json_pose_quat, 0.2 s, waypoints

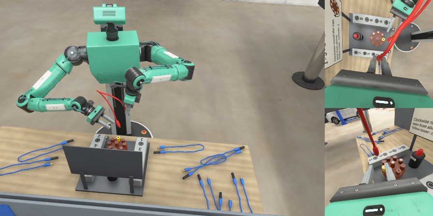R 539 -54 184, 48 78 -40, 85 -52 1, 34. L 636 46 367, -8 -19 -98, -95 30 1, 15. Base. Camera 1588 14 1219, -73 16 -66, 18 98 4
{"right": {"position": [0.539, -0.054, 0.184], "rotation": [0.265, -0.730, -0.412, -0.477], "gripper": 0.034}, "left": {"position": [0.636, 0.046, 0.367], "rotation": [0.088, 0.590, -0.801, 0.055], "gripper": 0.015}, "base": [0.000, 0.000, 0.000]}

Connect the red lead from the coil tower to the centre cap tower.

{"right": {"position": [0.538, -0.048, 0.192], "rotation": [0.266, -0.733, -0.411, -0.473]}, "left": {"gripper": 0.000}}
